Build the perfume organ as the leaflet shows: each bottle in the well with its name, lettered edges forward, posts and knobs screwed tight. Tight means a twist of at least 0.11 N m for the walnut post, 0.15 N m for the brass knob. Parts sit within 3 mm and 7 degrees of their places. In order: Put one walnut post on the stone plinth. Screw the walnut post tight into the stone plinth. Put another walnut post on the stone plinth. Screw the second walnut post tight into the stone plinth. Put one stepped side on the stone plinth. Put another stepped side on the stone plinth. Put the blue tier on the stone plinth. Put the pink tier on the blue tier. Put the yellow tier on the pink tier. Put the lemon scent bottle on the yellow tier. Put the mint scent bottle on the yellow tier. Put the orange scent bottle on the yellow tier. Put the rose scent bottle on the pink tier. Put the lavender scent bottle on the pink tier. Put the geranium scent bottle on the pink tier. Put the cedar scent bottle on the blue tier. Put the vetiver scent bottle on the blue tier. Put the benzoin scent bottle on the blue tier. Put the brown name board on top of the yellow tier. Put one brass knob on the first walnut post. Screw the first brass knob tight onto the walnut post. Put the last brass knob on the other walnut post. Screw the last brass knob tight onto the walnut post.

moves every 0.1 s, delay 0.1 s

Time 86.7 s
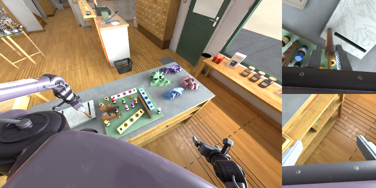C553 R590653277526577559591500459110e554605158 L388658332501600500416501554027e375546272

L500499499500446500500
L500499499500447500500
L500499499500447500500e499506498
L501499499500446500500
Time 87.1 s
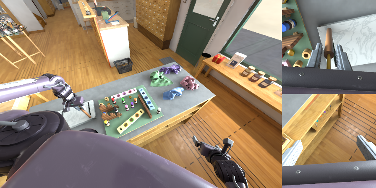C553 R590653277526577559591500459110e554605158 L387658332500600500403500475027e374548271

L501499499500446500500
L500499498499446500500e499505499
L500499498500446500500
L501499499500446500500
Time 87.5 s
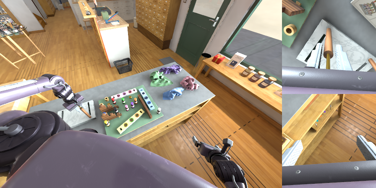C553 R590653277526577559591500459110e554605158 L387658332500600500444500417027e374550270

L501499499500447500500e501507498
L500499499500447500500
L500499499500446500500
L500499498499446499500
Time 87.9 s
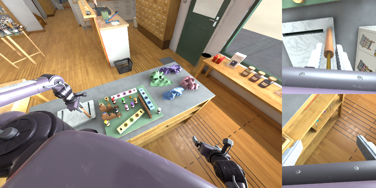C553 R590653277526577559591500459110e554605158 L387658332500600501533500406027e374552269

L501499498500446499500e500506498
L501499499500446500500
L501499499500447500500
L500499499500447500500e500507497
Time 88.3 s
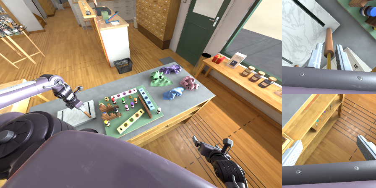C553 R590653277526577559591500459110e554605158 L388658332500600500592500461027e374554268

L500499499500446500500
L501499499500446499500
L501499498499446499500e500506497
L500499498499446500500
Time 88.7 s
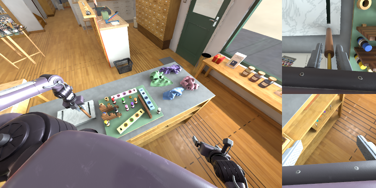C553 R590653277526577559591500459110e554605158 L387658332501600500591499542027e374556267

L500499499500450500473
L500499498500469500500e500505496
L501499499500493500500
L501499499500521500500
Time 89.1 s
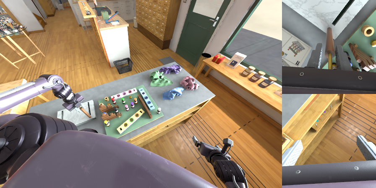C553 R590653277526577559591500459110e554605158 L387658332500600500553500585027e374559266

L501499499500543500500
L500499498501552500500e500495502
L500499498501554500500
L500499498501554500500e500495502
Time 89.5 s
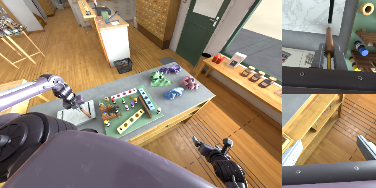C553 R590653277526577559591500459110e554605158 L387658332501600500593500536017e374557267

L501499498501554500500
L501499498501554500500e500496501
L501499498501554500500
L501499498501554500500
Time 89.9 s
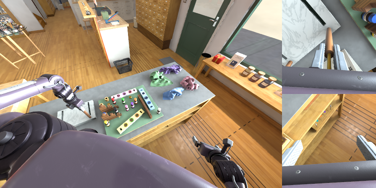C553 R590653277526577559591500459110e554605157 L387658332500600500590500455017e374555268

L501499498501553500500e500495502
L501499498501553500500
L501499498501554500500e500497502
L501499498500554500500
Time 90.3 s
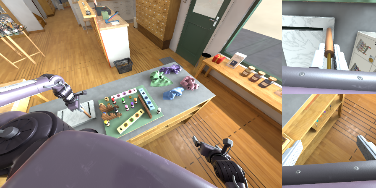C553 R590653277526577559591500459110e554605157 L387658332500600500528500404017e374552269

L501499498500554500500
L501499498501554500500e500497501
L501498498501554500500
L501498498500554500500
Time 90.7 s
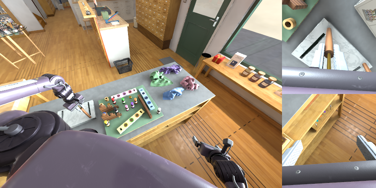C553 R590653277526577559591500459110e554605157 L387658332500600500448500414017e374550270

L501498498501554500500e500498500
L501498498501554500500
L501498498501553500500
L501498498501553500500
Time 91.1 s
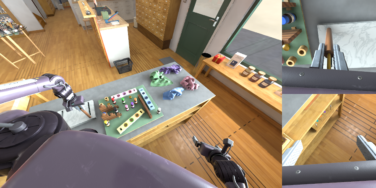C553 R590653277526577559591500459110e554605157 L388658332500600500402500480017e374549270

L501498498501554500500e500498500
L501498498500554500500
L501498498501554500500
L501498498501554499500
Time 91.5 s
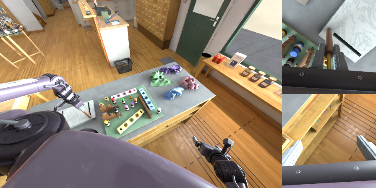C553 R590653277526577559591500459110e554605157 L388658332500600500419500559017e375547272

L501498498500554500500e500498501
L501498498500554500500
L500498498500550500510
L501498498500531500500
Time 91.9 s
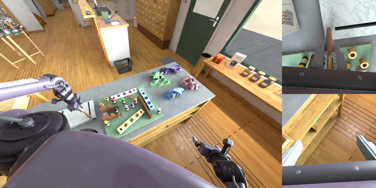C553 R590653277526577559591500459110e554605157 L388658332500600500488500599017e375546272

L501498498500511500500
hold
hold
hold
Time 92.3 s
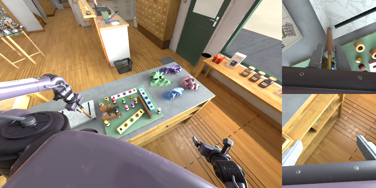C553 R590653277526577559591500459110e554605157 L388658332500600500507500600027e375545273

L500499499
hold
hold
hold
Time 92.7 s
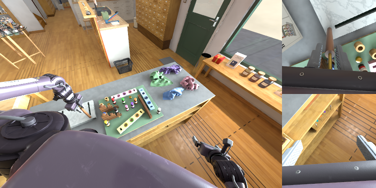C553 R590653277526577559591500459110e554605158 L387658332500600500507500600027e375545273

hold
L501499499500477500500
L501499499500454500500e499505498
L500499499500447500500
L500499499500447500500
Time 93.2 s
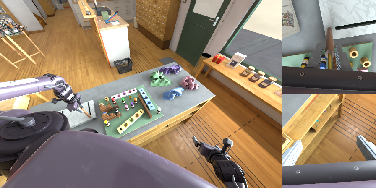C553 R590653277526577559591500459110e554605158 L388658332500600500472500596027e375546273

L500499498500446500500e499504497
L500499499500446500500
L500499498500446500500
L501499498500447500500e499505496
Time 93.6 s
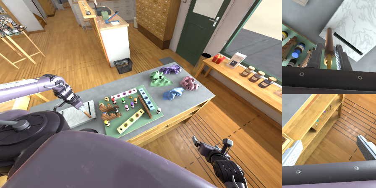C553 R590653277526577559591500459110e554605158 L387658332500600500411500545027e374548272

L501499499500447500500
L500499499500446500500
L500498499500446500500
L501499499500446500500e499505498
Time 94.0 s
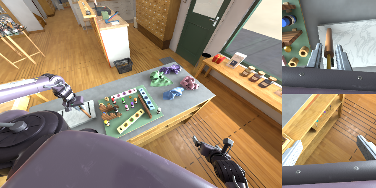C553 R590652277526577559591500459110e554605158 L387657332500600500403500475027e374548271

L501499498500447500500
L500499499500447500500
L500499499499446500500e499506500
L501499499500446499500
